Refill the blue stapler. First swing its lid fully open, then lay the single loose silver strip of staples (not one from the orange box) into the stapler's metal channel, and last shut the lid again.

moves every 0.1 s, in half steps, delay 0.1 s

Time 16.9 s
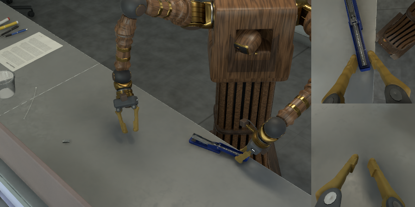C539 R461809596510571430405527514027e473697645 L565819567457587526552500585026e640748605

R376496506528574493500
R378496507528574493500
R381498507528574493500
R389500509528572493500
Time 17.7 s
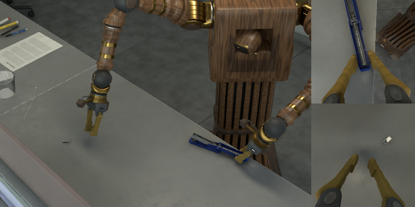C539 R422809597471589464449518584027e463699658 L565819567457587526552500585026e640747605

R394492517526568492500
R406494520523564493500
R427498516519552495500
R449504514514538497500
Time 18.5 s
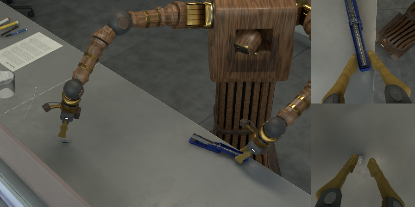C539 R397811599467594501502500600027e458721653 L565819567457586526552500585026e641747605

hold
hold
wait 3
R504494505
hold
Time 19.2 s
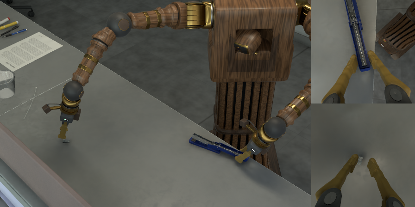C539 R397812599466594501502500600027e458721653 L565819567457586526552500585026e640747605

hold
hold
R502504504
R501516503499498502500
R502530501
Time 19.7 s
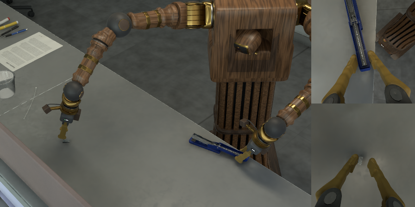C539 R397812599466594501502500600027e458722652 L565819567457586526552500585026e640747605

R502538501499496502500
R503534502
R502526504
hold
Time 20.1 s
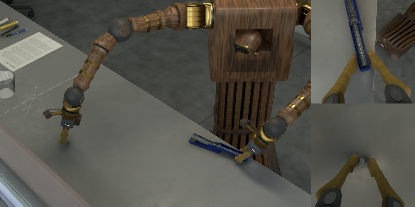C539 R397818598466594500500500600027e458726650 L565819567457586526552500585026e640747605

hold
hold
R503498507499500502490
R503498507499500502490
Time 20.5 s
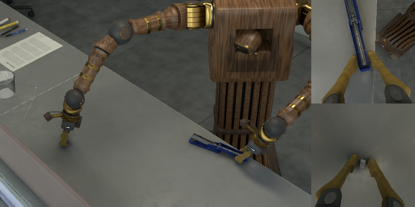C539 R397820598466594500500500600027e458728650 L565819567457586526552500585026e640747605

R503498507499500502490
R503496507500500500493
hold
hold
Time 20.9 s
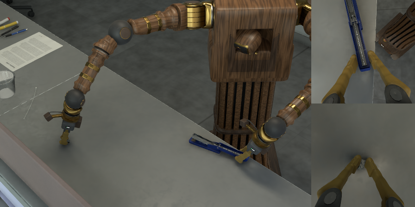C539 R397820598466594500500500600012e458728650 L565819567457586526552500585026e640747605

hold
hold
R506484506
R510470506
R523448505499498502500
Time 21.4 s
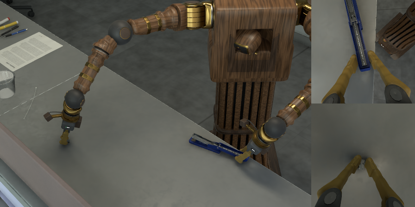C539 R397820598466594500500500600012e458728650 L565819567457586526552500585026e640747605

R538434502499492502500
R564440499501474503500e515432502
R588456495502456501500e516434505
R607474493502440501500e521436501
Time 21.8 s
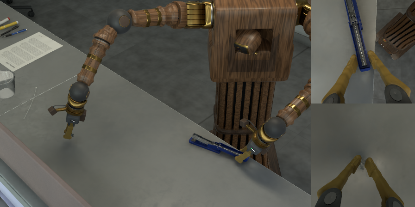C539 R403812597465594497492500600012e458718653 L565819567457587526552500585026e640747605

R617486492500434500500
R625492492500430500500
R627494491500430500500
R630494491500430500500
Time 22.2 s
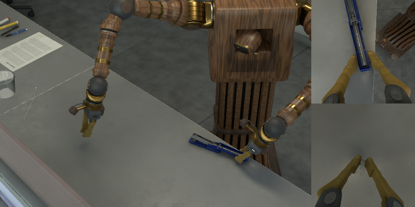C539 R422810595468594485457500590012e461706657 L565819567457587526552500585026e640747605

R630496491500430500500
R630496491501430498500
R631496493501430498500
R632496494501430498500
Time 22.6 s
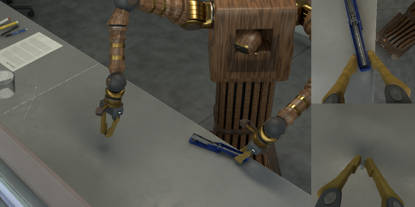C539 R443809592476594474426499567012e466698656 L565819567457587526552500585026e640747605

R632496494500428500500
R632498494500428500500
R632498494500430500500
R631500496501430498500
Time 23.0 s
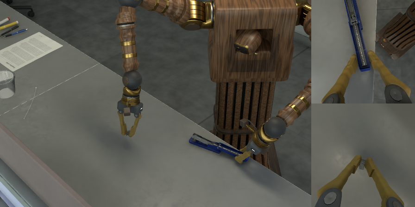C539 R463808590488594468405499532012e469693655 L565819567457587526552500585026e640747605

R632500499499430497500
R632500499499430497500
R632500499498430499500
R632500499500430500500
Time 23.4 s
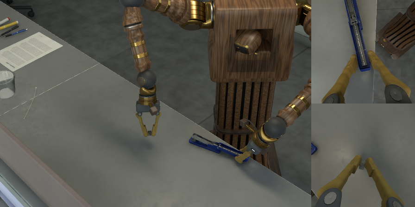C539 R484808588502594466400500494012e472692652 L565819567457587526552500585026e640747605

R633498497500430500500
R632498499500430500500
R632498499498430499500
R630498498498430499500
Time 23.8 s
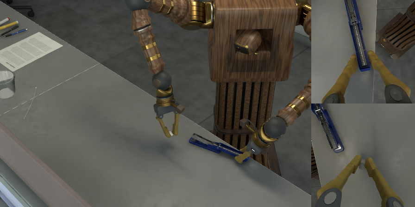C539 R505807586514594470410499456012e477692646 L565819567457587526552500585026e640747605

R629496497498430499500
R619496498498434499500
R606498499498442499500
R582504501498456499500
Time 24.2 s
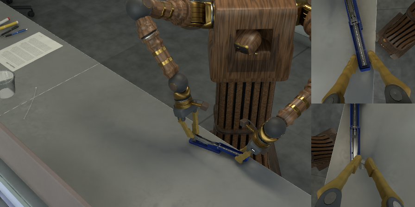C539 R525807585525594477433499426012e478697640 L565819567457587526552500585026e640747605

R558512501500468500500
R534522502
R517524503
R506520506
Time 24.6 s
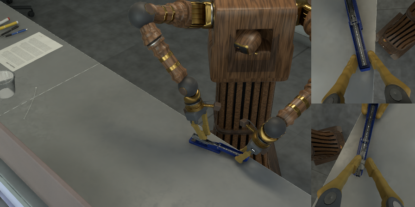C539 R534809584528594482447500415012e480702635 L565819567457587526552500585026e640747605

R501510506498498499500
hold
hold
hold
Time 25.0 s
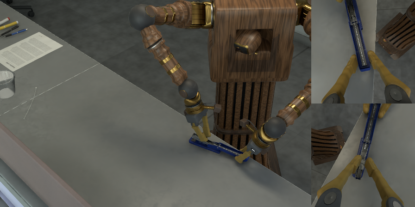C539 R534811584529594482448500414012e480704633 L565819567457587526552500585026e640747605

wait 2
R503502507
hold
R502506508
R502508508
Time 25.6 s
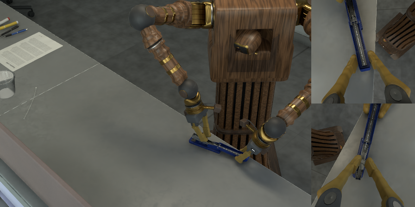C539 R534812584529594482448500414012e480704633 L565819567457587526552500585026e640747605

R501510506
R501510506
hold
hold
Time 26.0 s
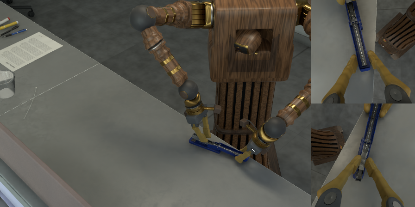C539 R535813585529594482448500414012e481704633 L565819567457587526552500585026e640747605

hold
R501502506500500500512
hold
hold
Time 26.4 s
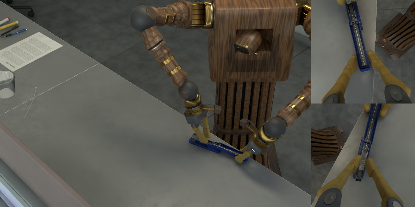C539 R535813585529594482448500414015e481704632 L565819567457587526552500585026e640747605

hold
R501496506499500502531
R501488506
R499478506497500498500
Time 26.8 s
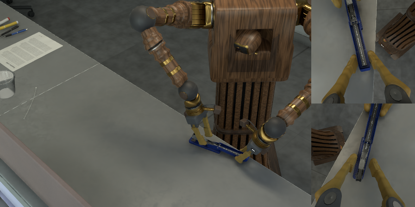C539 R534813585529594482448500414043e481705632 L565819567457586526552500585026e641748605

R491478511491500485500
R481482519483500471500
R470492526475500457500
R466498529470500449500
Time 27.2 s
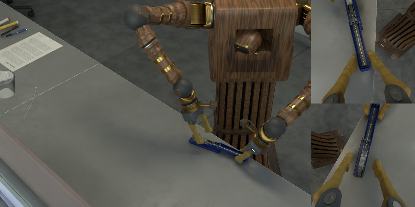C539 R533810586538590478448500414055e475706637 L565819567457586526552500585026e640748605

R463500529467500447500
R460502527466500449500
R459502522468502452500
R461504518472502457500
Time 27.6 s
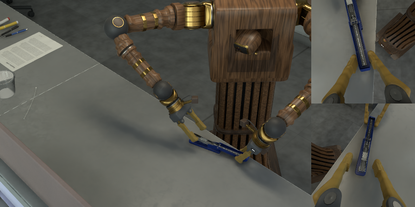C539 R528811590563569464449501414055e454728659 L565819567457586526552500585026e641748605

R466506514475502464500
R478520510481502474500
R490534505
R499540502
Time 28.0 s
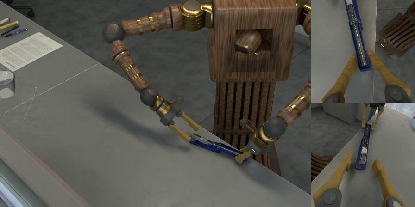C539 R523813592573552456449500414055e449743674 L565819567457586526552500585026e641748605

R506536499498500499460e513538468
R506524501500500500460
R505512503500500500460
R502504504500500500460
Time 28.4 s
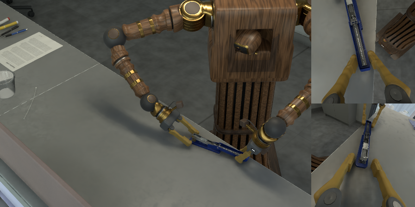C539 R523818591574550456449500414036e450748673 L565819567457586526552500585026e641748605

R501500503499500502467
hold
hold
hold
hold
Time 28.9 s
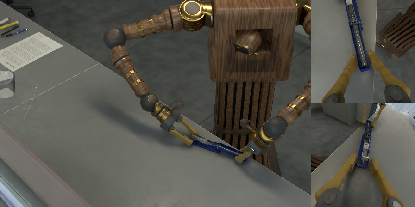C539 R523818591574550455448500414033e450748673 L565819566457586526552500585026e641747605

hold
L510490504
L515482502500498500500
L516464500
L513448501
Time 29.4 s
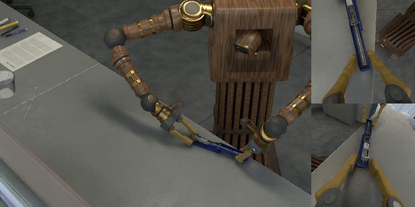C539 R524818591574550456449500414033e450748673 L565818567457586526552500586026e641747605

R496500502500502500500 L502430504498498499500e483468497
L491420511e480462497
L479414520
L467416527
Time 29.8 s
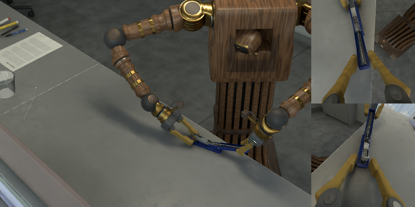C539 R524818591574550455449499414033e450748673 L565808567457587525551500586026e644741604

L454420533
L444430538
L436444543
L429458548
